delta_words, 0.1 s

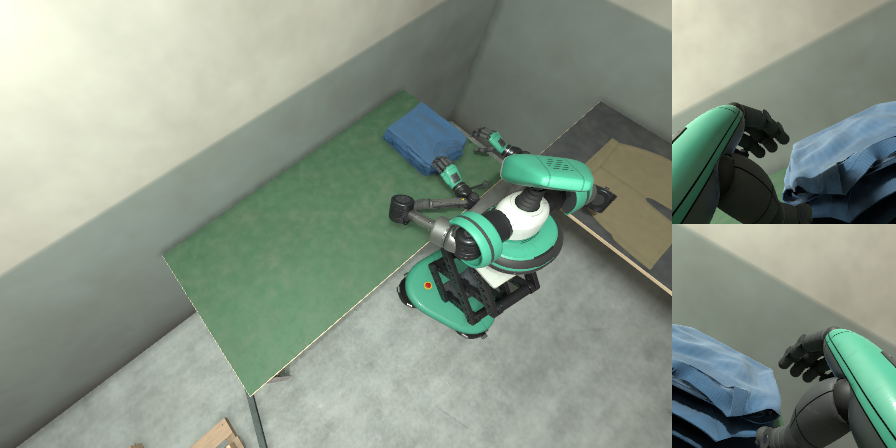R 616 1252 992, -67 59 46, -39 -80 46, 63, tips 15 8 125, 21 86 126, 4 86 125, -13 86 122, -28 88 109. L 444 1255 862, -30 59 75, 38 80 -47, 64, tips 15 -8 124, 21 -86 125, 4 -86 125, -13 -87 122, -27 -88 109. Base. Camera 1366, -4 91 42, 100 4 0

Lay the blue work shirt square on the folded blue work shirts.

R right 6 up 2 near 7 tipaway 0 open 7t500496500i500503500m500504500r500504500l500502499 L right 7 up 2 near 8 tipaway 0 open 6t500504500i500497500m500497500r500497500l500497499
